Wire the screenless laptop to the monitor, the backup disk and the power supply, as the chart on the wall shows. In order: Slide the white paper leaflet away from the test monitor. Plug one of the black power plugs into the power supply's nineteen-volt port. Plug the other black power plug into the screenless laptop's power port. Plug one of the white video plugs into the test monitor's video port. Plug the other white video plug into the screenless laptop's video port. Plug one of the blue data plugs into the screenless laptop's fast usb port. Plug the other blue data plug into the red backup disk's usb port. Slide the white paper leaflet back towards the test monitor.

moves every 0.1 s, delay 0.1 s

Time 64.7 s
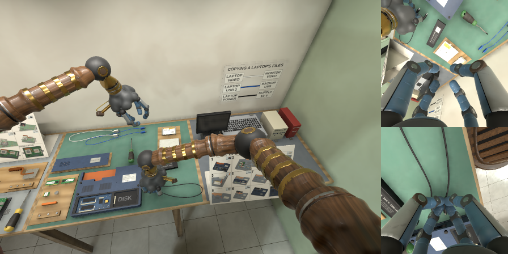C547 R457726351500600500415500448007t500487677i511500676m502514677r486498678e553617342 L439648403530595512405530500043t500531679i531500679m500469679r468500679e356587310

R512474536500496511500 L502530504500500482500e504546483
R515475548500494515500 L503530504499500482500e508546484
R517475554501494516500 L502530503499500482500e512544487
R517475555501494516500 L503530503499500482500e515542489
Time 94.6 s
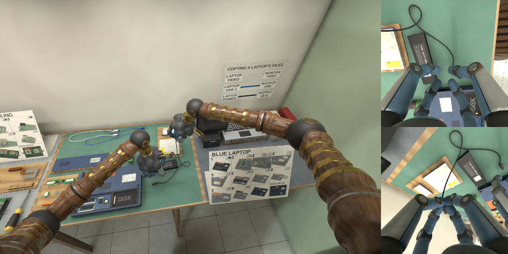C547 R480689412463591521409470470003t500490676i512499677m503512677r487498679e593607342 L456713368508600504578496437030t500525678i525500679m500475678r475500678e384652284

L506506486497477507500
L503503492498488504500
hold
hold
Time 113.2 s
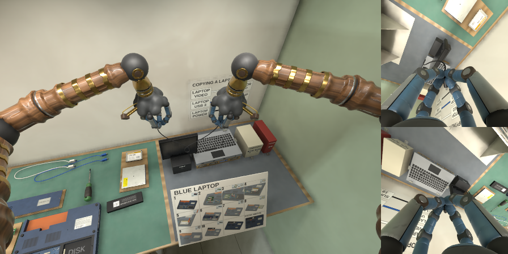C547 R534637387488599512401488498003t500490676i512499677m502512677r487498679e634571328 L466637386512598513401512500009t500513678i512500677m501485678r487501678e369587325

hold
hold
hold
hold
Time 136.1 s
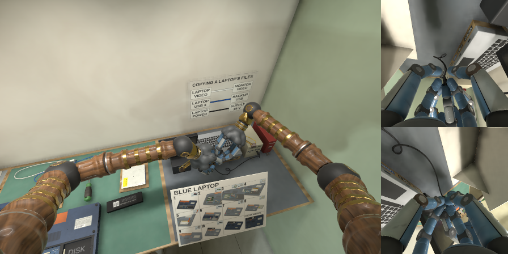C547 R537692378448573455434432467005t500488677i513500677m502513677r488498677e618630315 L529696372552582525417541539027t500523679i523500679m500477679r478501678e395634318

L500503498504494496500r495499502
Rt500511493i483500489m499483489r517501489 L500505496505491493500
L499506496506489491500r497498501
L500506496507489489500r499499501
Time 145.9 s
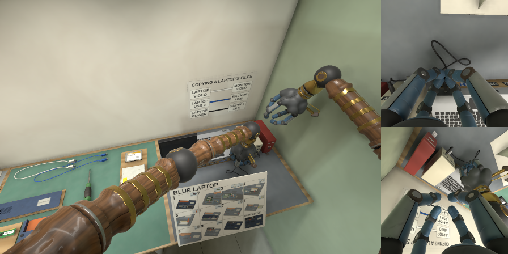C547 R601652412464591521409470470030t500476679i524500678m500525679r475500678e649607297 L570722389500600501447501415007t500513678i511500677m502487678r488503678e492622324

L497497501t500494497i493500496m498510495r508497496
Lt500493496r509497495
Li493499496
hold
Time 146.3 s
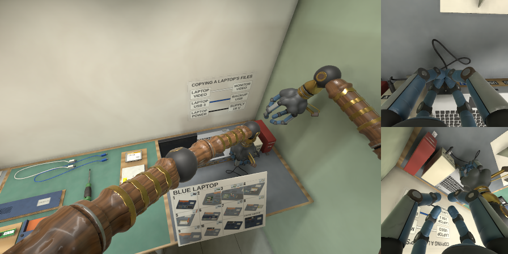C547 R601652412464591521409470470030t500476679i524500678m500525679r475500678e649607297 L570722389500600501447501415006t500513678i510501677m502488678r488503678e492622324

L496497500
hold
L496498501
L496498501
L496497502
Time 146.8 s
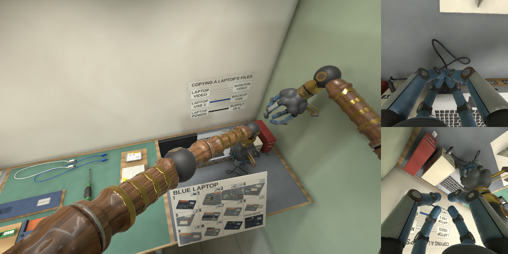C547 R601652412464591521409470470030t500476679i524500678m500525679r475500678e649607297 L570721389500600501447501415006t500513678i510501677m502488678r488503678e491622324

L496498503
L496498504
hold
L496497503
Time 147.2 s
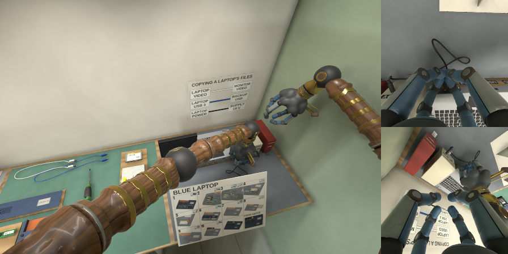C547 R601652412464591521409470470030t500476679i524500678m500525679r475500678e649607297 L569722390500600501447501415006t500513678i510501677m503488678r489503678e492622324

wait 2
Li492499495m497510494r509497495
Lt500492496i491499495m497511494
Lr510497495
Lm497511493r510496494
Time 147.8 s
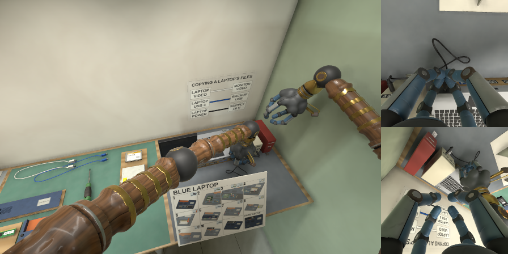C547 R601652412464591521409470470030t500476679i524500678m500525679r475500678e649607297 L569721390500600501447501415005t500513679i510501677m503488678r489504678e492622324

L496497503
L496497504i492499496m497510494r509496495
L496497505t500493496
L495498506m497509495r508496495
L495498507i493498496
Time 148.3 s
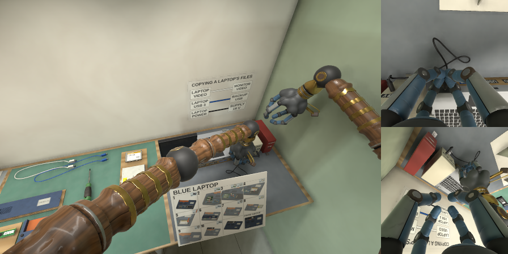C547 R601652412464591521409470470030t500476679i524500678m500525679r475500678e649607298 L569721391500600501447501415005t500513679i510502677m503489678r489504677e493621324

R498499499 L495497508t500499500i502498501m497498501r498496501
L495497506m497498501
L495498503i502498501r499497501
Lm497500501r500497501
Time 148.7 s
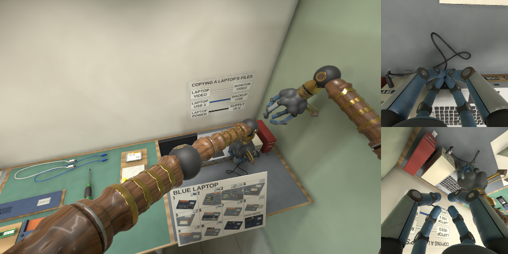C547 R600652412464591521409470470030t500476679i524500678m500525679r475500678e649607297 L569721394500600501447501415007t500514679i513501679m502487678r487503678e495618324

Lr500496501
Lm496500501
R499499499 Lm496500500r501495500
Lr501495500
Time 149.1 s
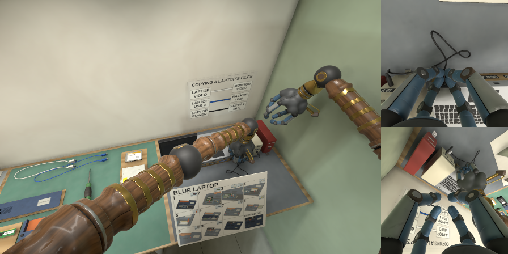C547 R601652412464591521409470470030t500476679i524500678m500525679r475500678e649607297 L568721394500600501447501415008t500514679i514500679m502487679r487502679e495618324

L497500497m495501500r501494500
L497500496
L498499495m495501499r501494499
L498499495i499500500r502494499
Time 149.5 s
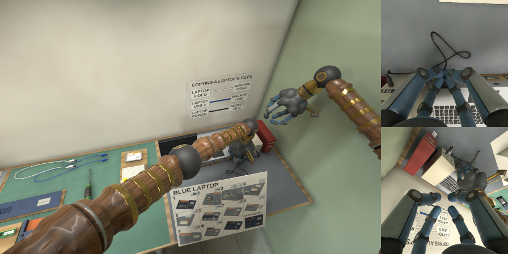C547 R601652412464591521409470470030t500476679i524500678m500525679r475500678e649607297 L568721394500600502447501415008t500513679i514500679m501486680r486501680e495619324

L498500495m496502498
L498499495m496503498r503495498
Lm497504498r504495498
Lm497505498r505495497
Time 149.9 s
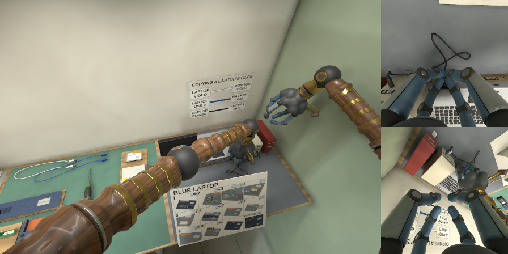C547 R601652412464591521409470470030t500476679i524500678m500525679r475500678e649607297 L569721393500600502447502415009t500513679i513500679m499484680r485499680e493620324

Lr505496497
Lm498506498r506496497
Lt500503500i502500500m498503497r503496497
Lt500508500i508500500m498497497r497496497
L497498496t500510500i510500500m498493497r493496497
Lm498492497r492497497
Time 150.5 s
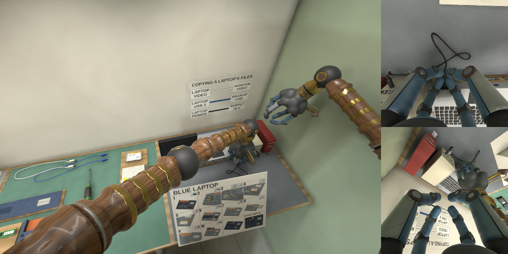C547 R601652412464591521409470470030t500476679i524500678m500525679r475500678e649607297 L569721392500600502447501415016t500518679i517500679m499483678r483499678e493620324

L498498497m499492499r492498499
L499498495m502496501r494501501
L499498493m502499503r495502503
L499499491r498503503
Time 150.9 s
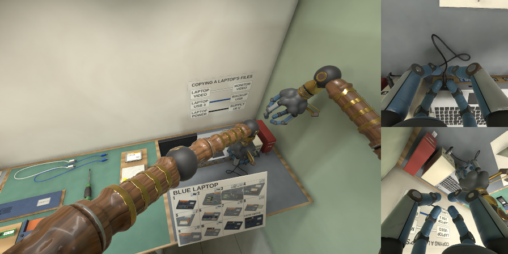C547 R601652412464591521409470470030t500476679i524500678m500525679r475500678e649607297 L569721391500600502447501415029t500523679i523500679m499475677r476497676e492621324

L500498490m501501501r501502502
L500499489e502498500
L500500489r502501500e503497501
L500499492e505498499
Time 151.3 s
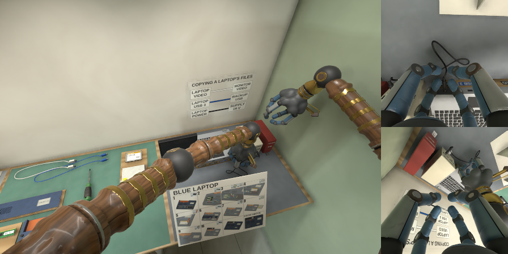C547 R601652412464591521409470470030t500476679i524500678m500525679r475500678e649607297 L570721388500600502447502415028t500524679i523500679m500476679r475499679e489624324

L499499494
hold
hold
hold
L499501499
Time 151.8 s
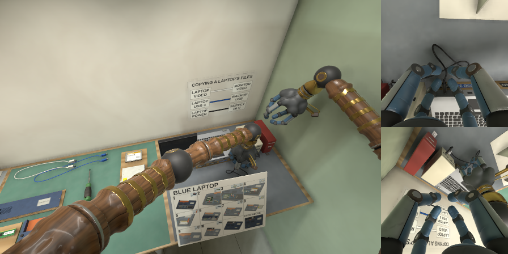C547 R601652412464591521409470470030t500476679i524500678m500525679r475500678e649607297 L570721386500600502447501415028t500524679i523500679m500476679r476500679e488625324

L499503499
L499503499
L498503500
L498502499
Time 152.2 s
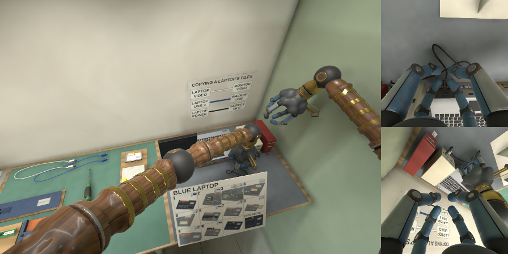C547 R601652412464591521409470470030t500476679i524500678m500525679r475500678e649607297 L570723387500600501447501415028t500524679i523500679m500476679r476500679e490624324

L498500498
hold
hold
Lt500494500i494500500m500505500r505500500
L498498499t500489500m500511500r511500500
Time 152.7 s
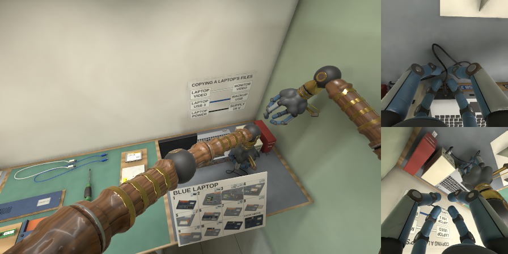C547 R601652412464591521409470470030t500476679i524500678m500525679r475500678e649607297 L570724387500600502447501415028t500524679i523500679m500476679r476500679e491624323

L498498500t500495500i494500500
L498498501t500495500i494500500m500506500r506500500
L497499500t500497499i496500498m500504498r504500498
L497498500t500492496i490500494m499509494r510499494
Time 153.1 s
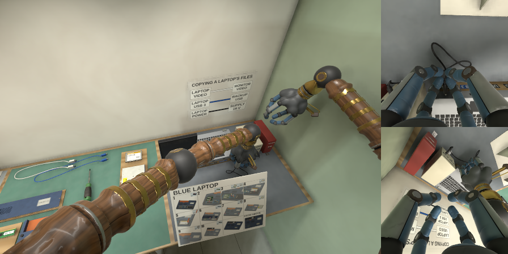C547 R601652412464591521409470470030t500476679i524500678m500525679r475500678e649607297 L570724388500600502447501415012t500516679i517500680m501484680r484501680e492623323

L497498501t500489494i485500491m499516491r516499491
L497498501t500492496i490500495m499512493r513499493
Lm498511494
Lt500496498i496500498m498506497r506497497
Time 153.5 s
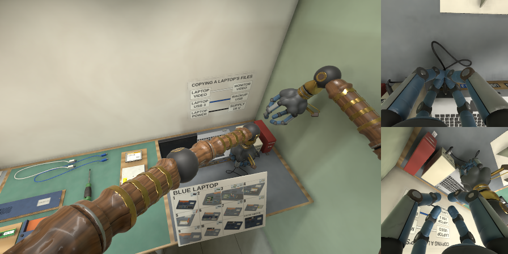C547 R601652412464591521409470470030t500476679i524500678m500525679r475500678e649607297 L570724389500600501447501415004t500511678i511500676m502488677r488503678e493622323

Lt500495498i494500497m498508496r508497496
Lt500494497i492500496m498510495r509497495
Lt500493496i491500495m497511494r511497494
Lt500493496i490500495m497512494
hold
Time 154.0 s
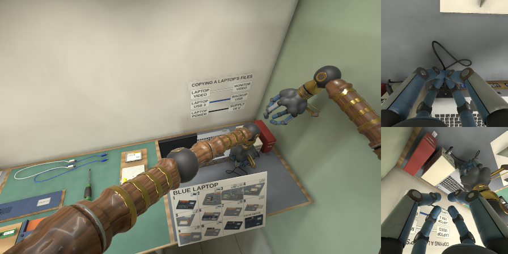C547 R601652412464591521409470470030t500476679i524500678m500525679r475500678e649607297 L570724389500600501447501415004t500511678i511500677m502488678r488503678e493622323

Li491500495m498511494
Lt500494497i493500496m498509495r509497495
L497497499t500495497i494500496m498508495
L497496500i495500497m498508496r507497496
L497495500t500496498m498507497
L496495501m497507496
L495496502t500495497m497508496
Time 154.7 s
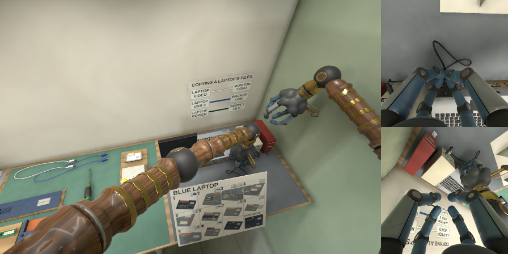C547 R601652412464591521409470470030t500476679i524500678m500525679r475500678e649607297 L570723389500600501447501415004t500511678i512500677m503488678r488503678e492622324

L496497503m497507496
L496497504t500496498r507497497
L495497504
L495498505t500494497i494499497m497507496r508497496
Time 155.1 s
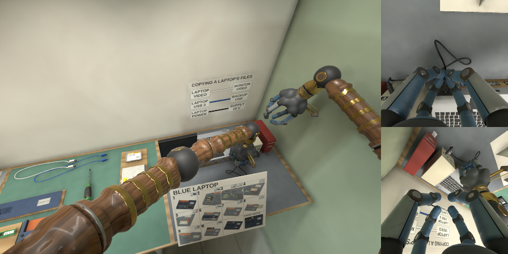C547 R601652412464591521409470470030t500476679i524500678m500525679r475500678e649607297 L570723390500600501447501415005t500512679i512501677m503488678r487503678e493621324

L495498505r507496496
Lt500494497i495499498m497506497r506496497
Lt500495497i496499498m497505497r505496497
hold
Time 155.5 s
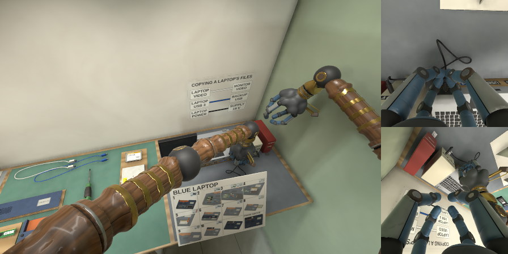C547 R600652412464591521409470470030t500476679i524500678m500525679r475500678e649607298 L569723391500600501447501415005t500513679i512501677m503488678r488504678e494620324

Lt500495498i497499499m497504498r504496498
Li497499498
Lt500494497i495499497m497505497r505495497
Li496499498m497504498r504495498
L494496502t500495498i497499499m497503499r503495499
Lt500496498i498499499
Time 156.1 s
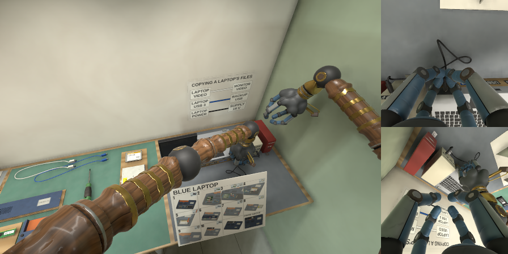C547 R600652412464591521409470470030t500476679i524500678m500525679r475500678e649607298 L569723391500600501447501415005t500513679i512501678m503488678r488505678e494620324

L494497503m496502499r502496499
Li498498499m496502499
L495497503t500499499i500498501m495499501r500495500
L495497504
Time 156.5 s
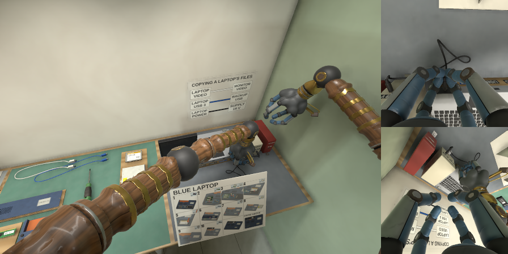C547 R600652412464591521409470470030t500476679i524500678m500525679r475500678e649607297 L569723391500600501447501415006t500514680i513502678m504488678r487504679e493620324

Lt500498498m494499500r501494500
Lt500496497m494501499r503493499
Lt500494496r504492498
Lt500493497m494503499
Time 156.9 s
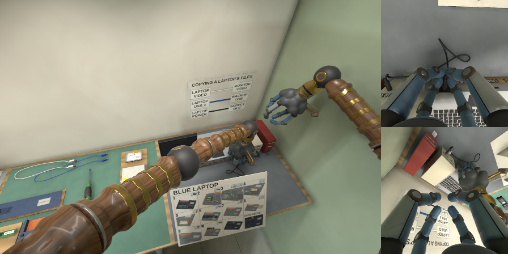C547 R601652412464591521409470470030t500476679i524500678m500525679r475500678e649607297 L568723392500600501447501415013t500517680i514500679m502485680r484503680e493620324

Lt500492496m494503498r505492497
Lt500496497i503500500m494500498r502492497
L498498500t500503497i508500500m494494498r495492497
L498498498t500505497i508500500m494493498r494492497
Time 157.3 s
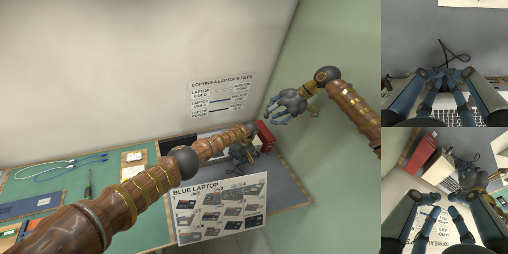C547 R601652412464591521409470470030t500476679i524500678m500525679r475500678e649607297 L568723392500600501447501415012t500516679i514500679m501484680r484502680e493620324

L499497497t500505497m495493498r494492497
L499497496t500504499m497495499r495493499
L499497494t500502502m498495500r495494500
L500498493r496496501
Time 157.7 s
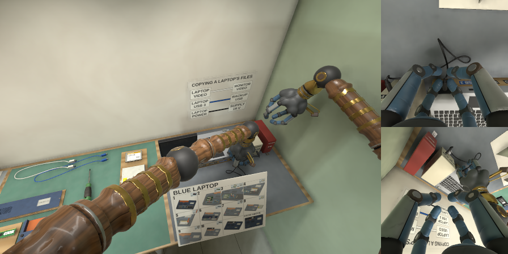C547 R601652412464591521409470470030t500476679i524500678m500525679r475500678e649607297 L569723391500600501447501415024t500521676i521500679m497478677r479498676e492621324

L500499493t500500502m502500501
L500499493m504502502r499499501
L499498494r501500501
L498498496r502502501
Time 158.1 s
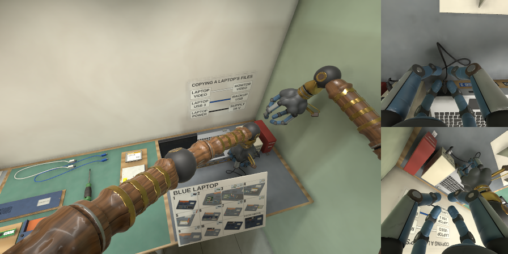C547 R601652412464591521409470470030t500476679i524500678m500525679r475500678e649607297 L570723388500600502447501415027t500522679i522500679m498475678r474494678e491623324

Lm501502500r503505501
hold
Lr502503500
hold
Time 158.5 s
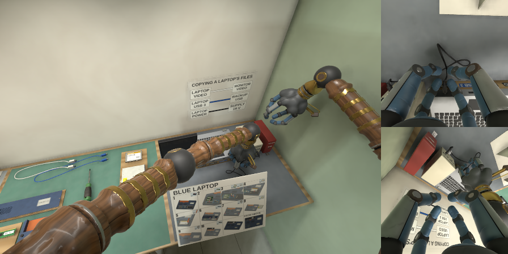C547 R601652412464591521409470470030t500476679i524500678m500525679r475500678e649607297 L570723388500600502447501415025t500522679i522500679m500477679r477499679e490623324

Lt500495501i494500500m500506500r506501500
L498498499t500495500
L498497499t500495500i494500500m500506500r506500500
L499496499t500494499i493500499m500506499r506500499
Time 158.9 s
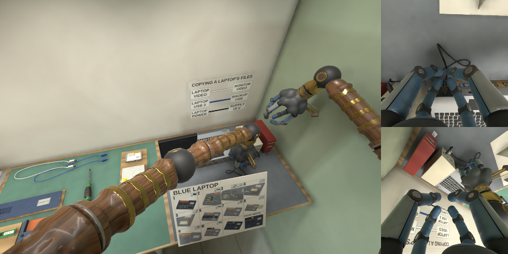C547 R601652412464591521409470470030t500476679i524500678m500525679r475500678e649607297 L570723388500600502447501415016t500518679i517500680m500482679r482500679e490623324

L499497499t500495500i494500499m500506499r506500499
L498498500t500495500i494500499m500502499r506500499
Lt500495500i495500500r506499499
Lt500495499i494500499r507499499
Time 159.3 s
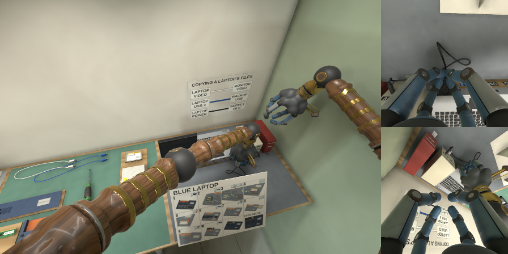C547 R601652412464591521409470470030t500476679i524500678m500525679r475500678e649607297 L570722389500600501447501415008t500512679i512500679m501485679r486501680e491622324

L497498499t500494500i492501501r507499499
Lt500493499i491501500r508500499
L498498499t500492499i491501498r510500500
Lt500491499r510500499
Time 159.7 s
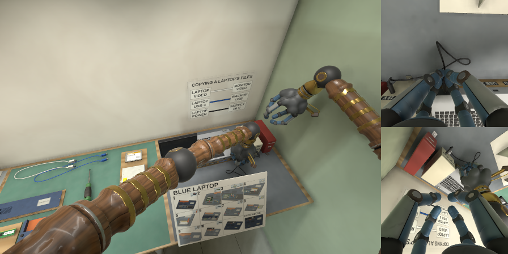C547 R601652412464591521409470470030t500476679i524500678m500525679r475500678e649607297 L570722389500600501447501415007t500510681i510499683m502484680r488500682e491622324

Lt500486493i481501491m498514493r517500489
Lt500472480i458502473m498535477r540500470
Lt500460468i442503452m498549459r556500450
Lt500458466i440503446m499550455r559500447
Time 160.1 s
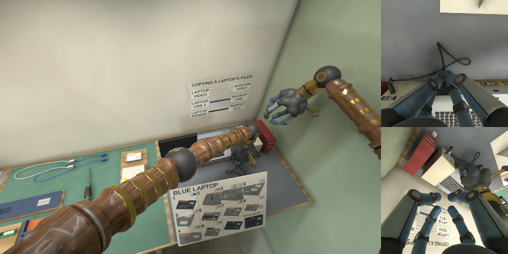C547 R601652412464591521409470470030t500476679i524500678m500525679r475500678e649607297 L570722389500600501447501415003t500508681i506497682m501485679r489500683e491622324

Lt500457465i440503443m500551452r560501443
L497498501
L497498502
L497497504
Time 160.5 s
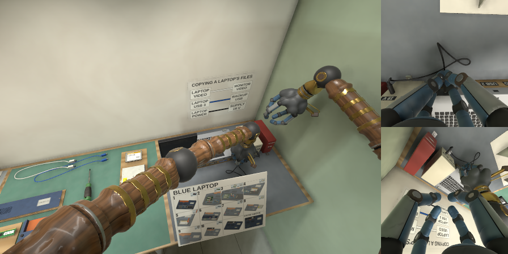C547 R601652412464591521409470470030t500476679i524500678m500525679r475500678e649607297 L570722389500600501447501415002t500507681i506497682m501486679r490499683e492622324

L496497506m499551453
L495497507
L495497509
L494497509
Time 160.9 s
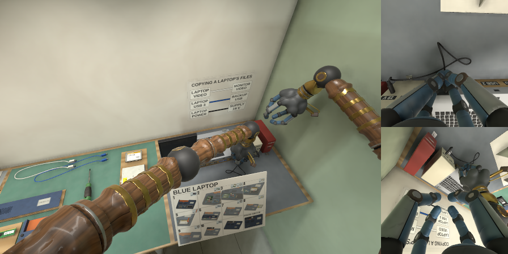C547 R601652412463591521409470470030t500476679i524500678m500525679r475500678e649607298 L570722391500600500447500415002t500508681i506498682m501487679r490500683e493621324

hold
L494497508
hold
hold
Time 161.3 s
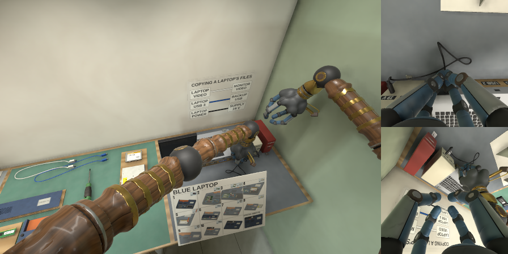C547 R600652413463591521409470470030t500476679i524500678m500525679r475500678e649607298 L570723391500600500448500415002t500508681i506498682m501487678r490501683e495619324

hold
hold
L493495507
hold
L492495508
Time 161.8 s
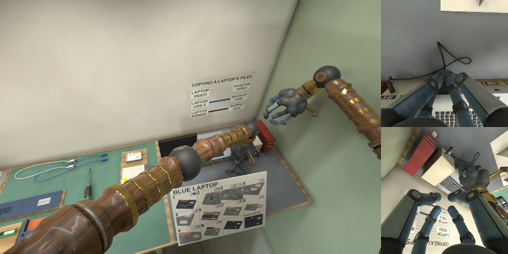C547 R600652413463591521409470470030t500476679i524500678m500525679r475500678e649607298 L569722391500600500447500415002t500508681i506498682m501487679r490501683e494620324

hold
L492495507
hold
hold
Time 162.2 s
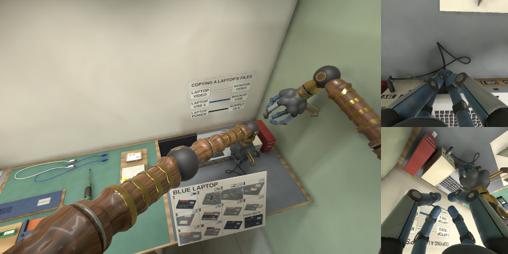C547 R600652413464591521409470470030t500476679i524500678m500525679r475500678e649607298 L569722391500600500447500415002t500508681i506498682m501487679r490500683e493621325

hold
L495497505
L496497501
L496498499
L497498497
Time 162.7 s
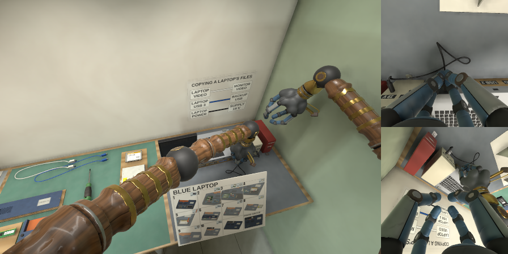C547 R600652412464591521409470470030t500476679i524500678m500525679r475500678e649607298 L569722390500600501447501415002t500508681i506498682m501487679r490500683e492621325

L499498495
L499498494
L499498494t500459467i442503447m499548456r557501447
Lt500464474i448503458m500543465r551501458
